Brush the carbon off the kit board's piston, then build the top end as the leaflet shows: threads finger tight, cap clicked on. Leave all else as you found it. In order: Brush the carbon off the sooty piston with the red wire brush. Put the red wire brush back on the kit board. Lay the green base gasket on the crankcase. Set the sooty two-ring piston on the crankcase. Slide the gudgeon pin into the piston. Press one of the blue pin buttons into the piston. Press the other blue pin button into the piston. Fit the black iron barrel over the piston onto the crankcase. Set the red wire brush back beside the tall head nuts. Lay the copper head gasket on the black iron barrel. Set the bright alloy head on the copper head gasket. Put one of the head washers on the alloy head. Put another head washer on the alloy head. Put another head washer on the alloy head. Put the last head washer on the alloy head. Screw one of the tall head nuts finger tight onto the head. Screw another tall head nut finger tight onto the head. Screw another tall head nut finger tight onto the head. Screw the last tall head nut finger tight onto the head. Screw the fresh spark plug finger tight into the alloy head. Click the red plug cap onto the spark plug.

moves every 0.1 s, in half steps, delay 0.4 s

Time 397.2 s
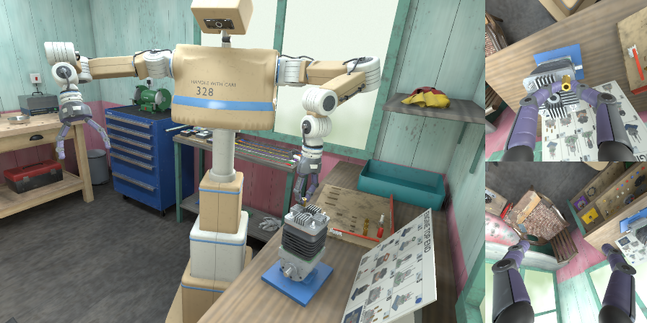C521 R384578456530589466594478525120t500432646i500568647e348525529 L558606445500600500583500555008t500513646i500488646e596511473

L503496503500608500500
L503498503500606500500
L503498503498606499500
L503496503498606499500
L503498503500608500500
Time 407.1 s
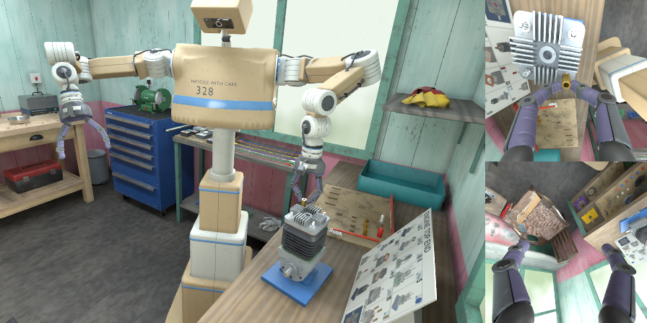C521 R384578457530589466594478525120t500432646i500568647e348525529 L559606446500600500413500550007t500512646i500489645e595507472

Lt500501500i500499500
Lt500503500i500497500
Lt500504500i500495500
Lt500505499i500494500
Li500494501
Lt500503500i500496501
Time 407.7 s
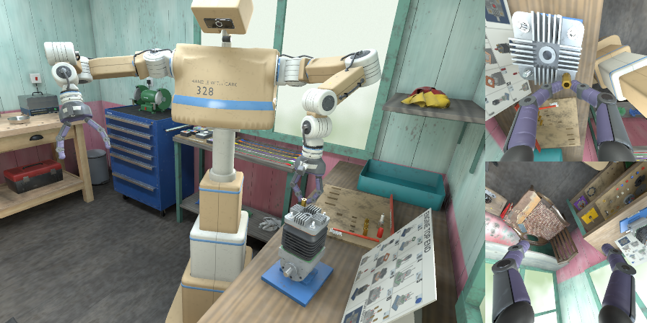C521 R384578456530589466594478525120t500432646i500568647e348525529 L559606446500600501414500551009t500514646i500488646e595507472

L502494505t500501501
L503474503
L505456504498498499500t500501500i500498500
L516460514500486500500
L532474524500474500500i500498500
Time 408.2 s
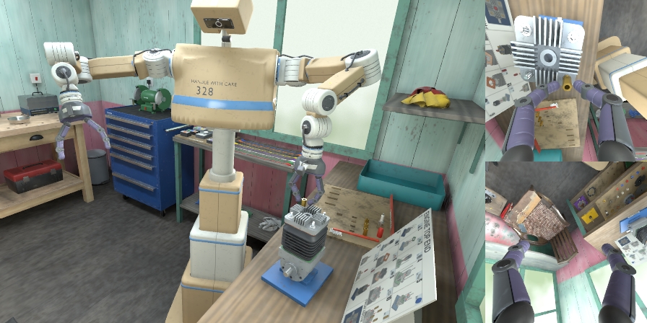C521 R384578456530589466594478525120t500432646i500568647e348525529 L558606445500600500414500551022t500520645i500481646e595506472

L541488529500466500500
L546494533500462500500
L548500534502462501500
L546502533500462500500
L546508533500462500500
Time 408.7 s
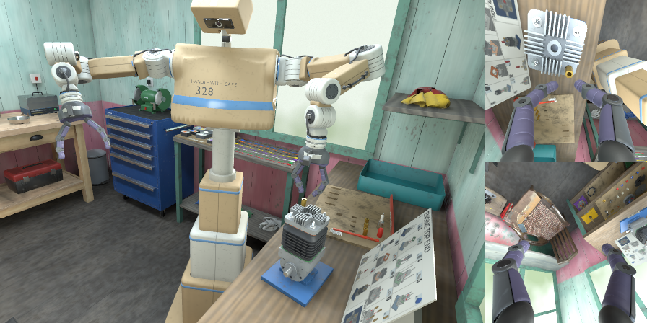C521 R384578456530589466594478525120t500432646i500568647e348525529 L560599446500600500411500545025t500522646i500479646e599503476

L545514535500462500500
L543520534500462500500
L546522533500462500500
L546524533501462498500
L543524534501462498500
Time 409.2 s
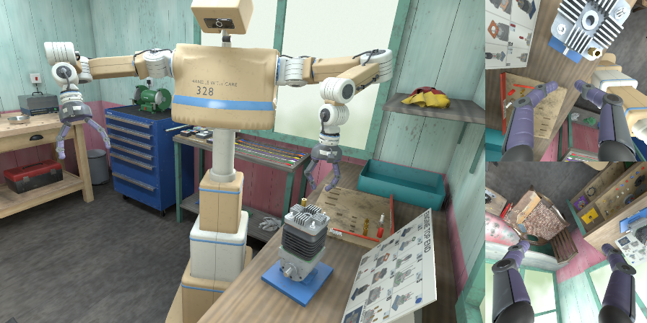C521 R384578456530589466594478525120t500432646i500568647e348525529 L574599456499600500400500507026t500522646i500479646e611505486

L544522532500462500500
L546522533500462500500
L545522535500462500500
L544522532500464500500e520522541
L544524532500462500500e516524544
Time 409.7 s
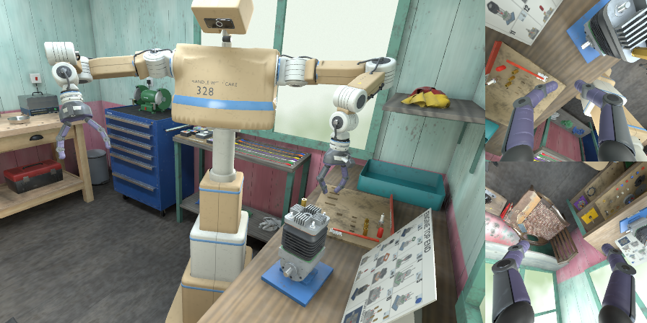C521 R384578456530589466594478525120t500432646i500568647e348525529 L586606464500600500404500471026t500522646i500479646e620511497

L544524532500462500500
L544522532500462500500
L543522534500462500500
L543522534500462500500
L543524534501462498500
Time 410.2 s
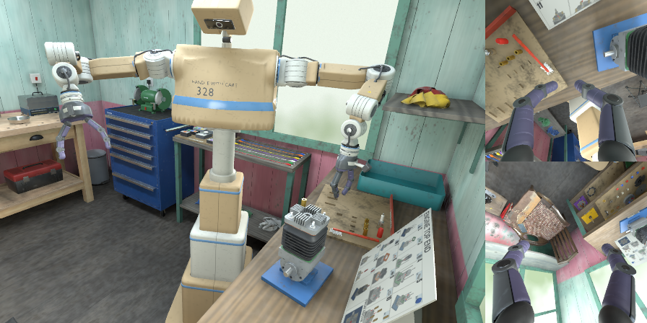C521 R384578456530589466594478525120t500432646i500568647e348526529 L598613473500600500421500439026t500522646i500479646e626517510

L544524532501462498500
L544522532498462499500e506500530
L544522532498462499500
L543522534500462500500
L543522534500462500500
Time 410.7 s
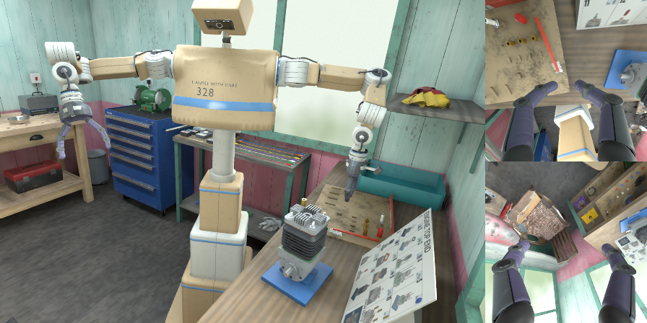C521 R384578456530589466594478525120t500432646i500568647e348526529 L610620481500600501448500415026t500522646i500479646e629520522

L541522534498464499500
L543522534498462499500
L543524534500462500500e503494503
L542522532500462500500e502490494
L544522532500462500500
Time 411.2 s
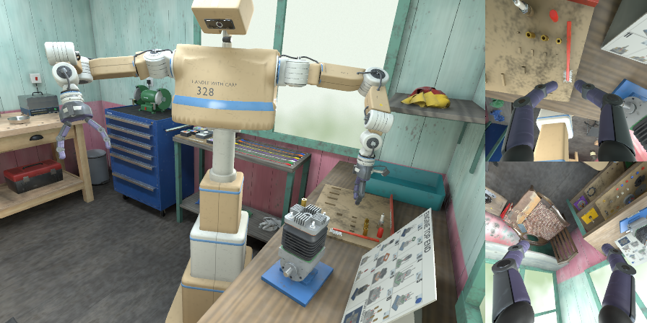C521 R384578456530589466594478525120t500432646i500568647e348525529 L622627490499600500482500402026t500522646i500479646e630520529

L542522532500464500500
L542522532501464498500e503500486
L541522534499462497500e502500484
L541526534498462499500e498506480
L535540527500468500500
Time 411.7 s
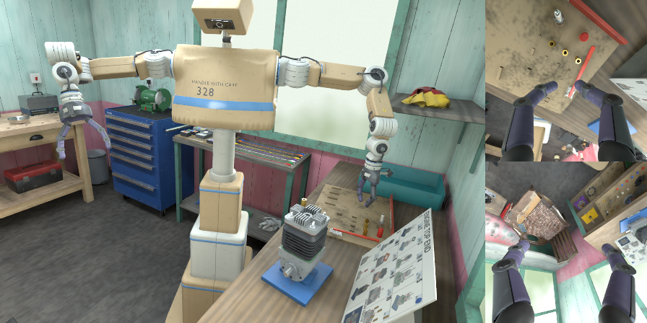C521 R384578456530589466594478525120t500432646i500568647e348526529 L634634498499600500518500402026t500522646i500479646e630519531

L528554523500476500500
L514552514498486499500
L502540505e491540478
L499522504
hold
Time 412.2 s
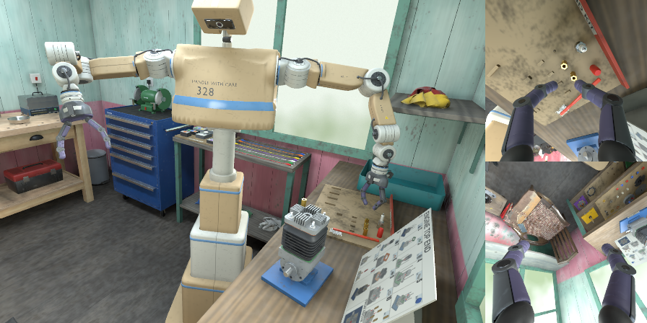C521 R384578457530589466594478525120t500432646i500568647e348525529 L646642506500600500550501413026t500522646i500479646e629522525

hold
hold
hold
hold
L497498501
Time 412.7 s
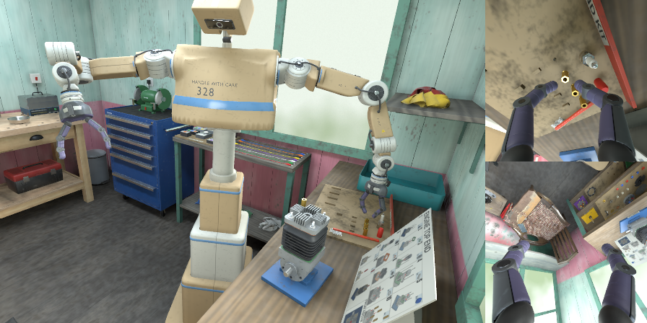C521 R384578456530589466594478525120t500432646i500568647e348526529 L648652508500600500555500417027t500522646i500479646e627529520

L498496499
hold
hold
L499498504
hold
L497508503
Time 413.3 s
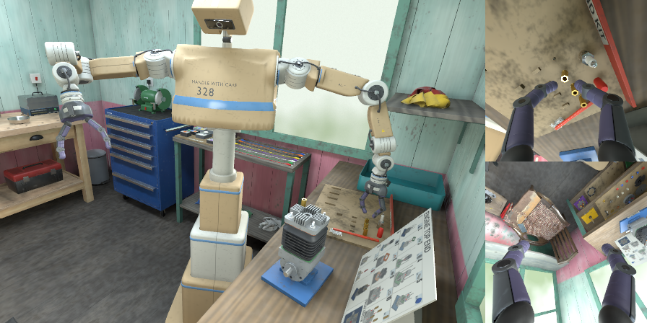C521 R384578456530589466594478525120t500432646i500568647e348526529 L648651508500600500555500417027t500522646i500479646e627529520

L494526504502498501500
L494536504
L497532503
L499520504
L499508502
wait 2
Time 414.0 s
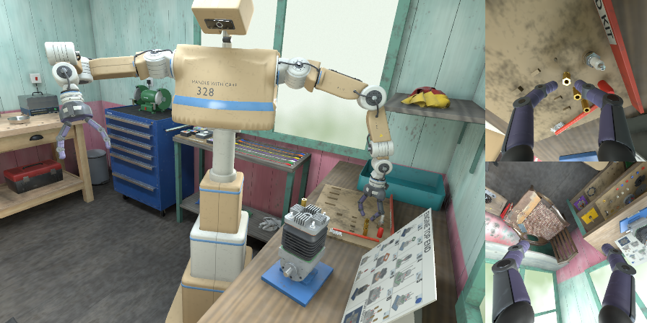C521 R384578456530589466594478525120t500432646i500568647e348526529 L647656508499600501556501417027t500522646i500479646e626534517

Lt500495500i500505500
hold
Lt500495500
Lt500495500i500505500
Lt500495500i500505500
Lt500495500i500505500
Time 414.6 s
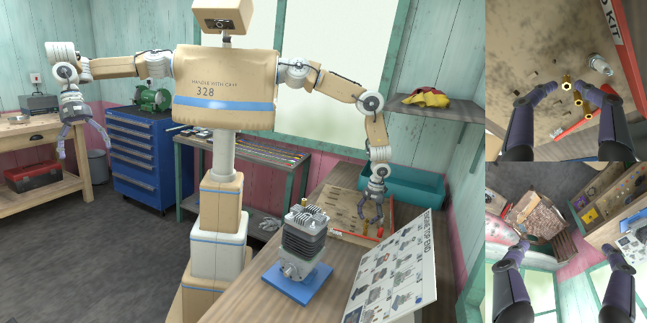C521 R384578456530589466594478525120t500432646i500568647e348526529 L647660508500600501556501417025t500521646i500479646e624537516

Lt500498500i500505500
Lt500496498i500507497
Lt500491496i500514494
Lt500486494i500519491
L499496502t500487494i500518492
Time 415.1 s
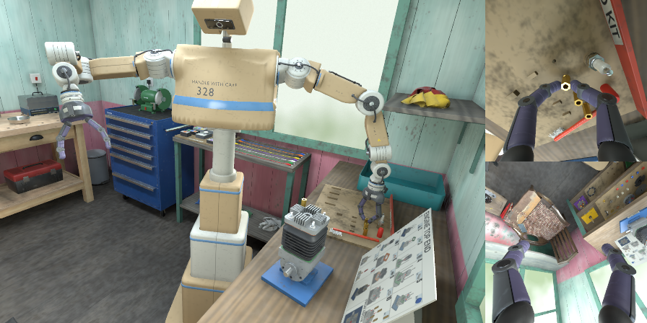C521 R384578456530589466594478525120t500432646i500568647e348526529 L647660508500600501556501417011t500514646i500486647e624537516

L499488504t500486494
L499480504t500487494i500519491
L499476502
L499474502
L500482500
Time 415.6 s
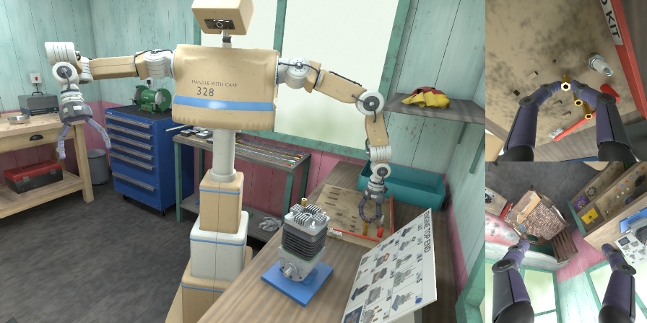C521 R384578456530589466594478525120t500432646i500568647e348526529 L647659508500600501556501417008t500513646i500487646e624537516

hold
hold
hold
L500472500500498500500
L498450495500494500500
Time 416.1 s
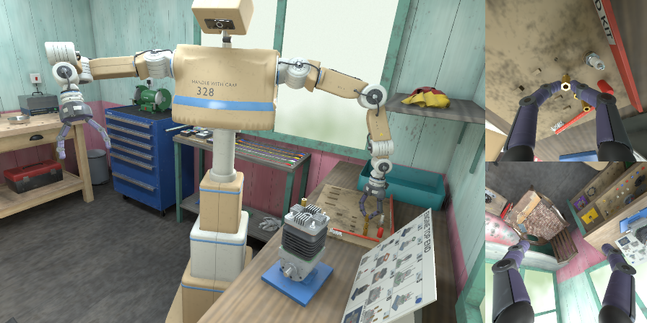C521 R384578456530589466594478525120t500432646i500568647e348526529 L647655508500600501556501417008t500512646i500487646e626532518

L495446479500484500500
L492450461498472499500
L490456450500464500500
L489464447500462500500
L489468447500462500500
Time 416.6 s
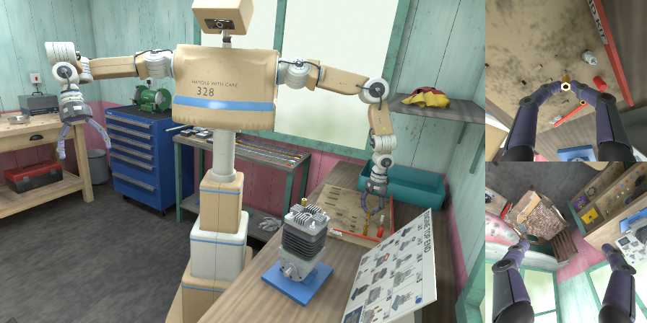C521 R384578456530589466594478525120t500432646i500568647e348526529 L647648507500600501559501419008t500512646i500487646e628527521

L486470449500462500500
L484470450500462500500
L482470449500462500500
L480468448500462500500
L478470448500462500500
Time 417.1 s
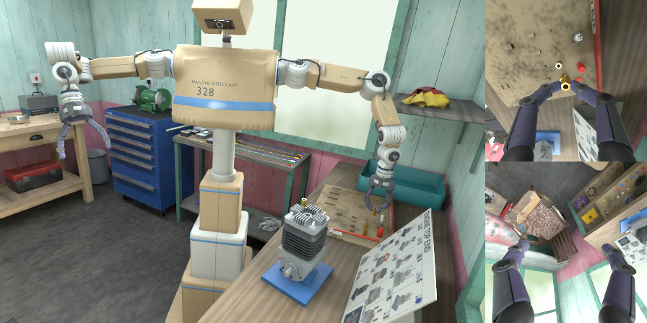C521 R384578456530589466594478525120t500432646i500568647e348526529 L644639494500600500580500441008t500512646i500487646e629522522

L476470449498462499500
L475468451498462499500
L472468452500462500500
L470468451500462500500
L469470451500464500500
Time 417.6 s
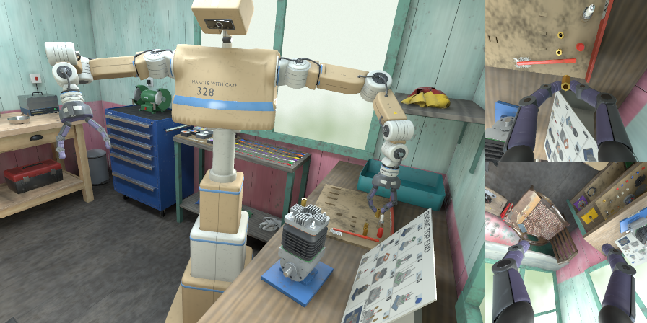C521 R384578456530589466594478525120t500432646i500568647e348526529 L640631479500600500596500473008t500512646i500487646e628523517

L466468452500462500500
L465468454499462502500
L465470456499462502500
L462470457498462499500
L460468458498462499500
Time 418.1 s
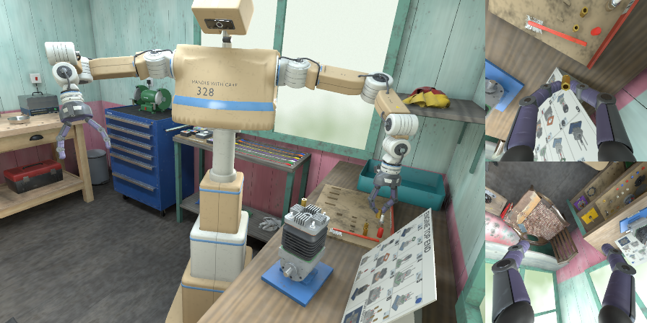C521 R384578456530589466594478525120t500432646i500568647e348526529 L631622464501600499599499513008t500512646i500487646e626523511

L459468460500462500500
L457470459500462500500
L453468460500462500500
L454470463500462500500e473488457
L454468463497462501500e475480457
